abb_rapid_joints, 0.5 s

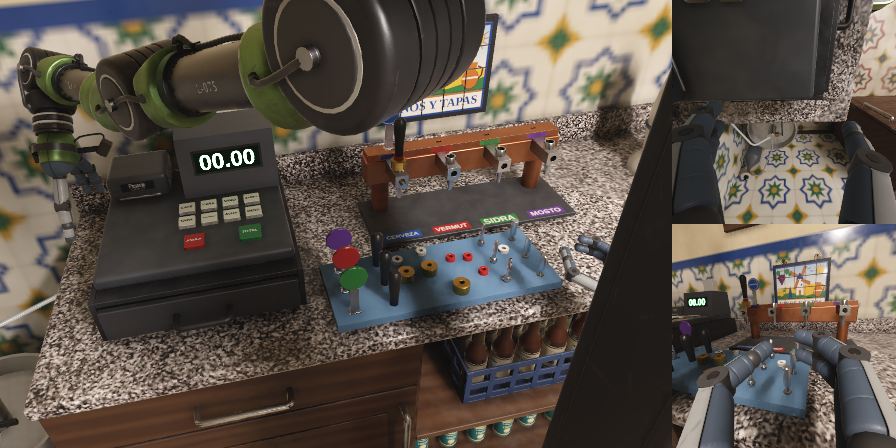R joints 59 -22 83 82 -113 -37, 370 -244 1033, 96 26 14, 26 -97 5, 23, tips 0 -21 146, 12 20 147, -12 20 147. L joints 35 63 23 -28 -116 -48, 580 627 1149, 0 0 -100, -99 12 0, 126, tips 0 75 145, 12 -74 147, -12 -74 147. Torso joints 825. Base. Camera -289 327 1687, 79 -15 -60, -21 -98 -4
T_ROB_R: MoveAbsJ [58.7,-21.6,82.5,82.0,-113.2,-37.0], vmax, fine, tool0;
T_ROB_R: g_MoveTo 23.2;
T_ROB_R: Set_thumb [0.0,-20.6,145.6];
T_ROB_R: Set_index [11.5,19.7,146.6];
T_ROB_R: Set_middle [-11.5,19.7,146.6];
T_ROB_L: MoveAbsJ [34.9,63.4,23.2,-28.4,-115.6,-47.6], vmax, fine, tool0;
T_ROB_L: g_MoveTo 126.1;
T_ROB_L: Set_thumb [0.0,75.2,145.4];
T_ROB_L: Set_index [11.5,-74.1,146.5];
T_ROB_L: Set_middle [-11.5,-74.1,146.5];
Set_torso [824.6];
Set_base [0.0,0.0,0.0];

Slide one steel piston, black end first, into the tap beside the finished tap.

T_ROB_R: MoveAbsJ [53.5,-19.8,78.9,82.8,-107.6,-36.4], vmax, fine, tool0;
T_ROB_R: g_MoveTo 22.9;
T_ROB_R: Set_thumb [0.0,-20.8,145.7];
T_ROB_R: Set_index [11.5,19.6,146.8];
T_ROB_R: Set_middle [-11.5,19.6,146.8];
T_ROB_L: MoveAbsJ [34.9,63.7,22.5,-28.3,-115.3,-47.4], vmax, fine, tool0;
Set_base [0.0,-0.2,0.0];
